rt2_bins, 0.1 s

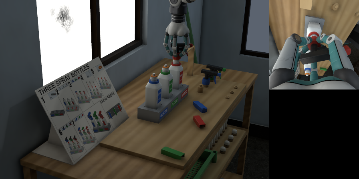R 676 -138 240, 0 -1 -100, -72 70 0, 28, tips 0 -22 146, 22 -6 147, 13 18 147, -12 17 146, -21 -6 147. Base. Camera -51 1645 882, 43 -81 -40, -88 -47 1

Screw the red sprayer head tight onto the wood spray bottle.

0 128 128 125 129 127 128 234 128 128 128 128 128 128 128 128 128 128 128 128 128 128 128 128 128 128
